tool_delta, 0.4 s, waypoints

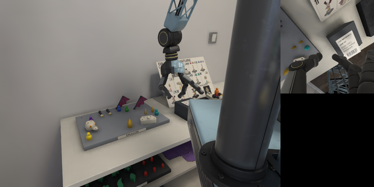R 164 274 735, 11 99 -2, 98 -11 -17, 30, tips 0 -28 176, 30 123 159, 0 26 178, -30 125 157. Camera 409, -1 34 94, 100 4 0

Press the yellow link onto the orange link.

R413375496500505461499t500500500i500502498m500500500r500500500
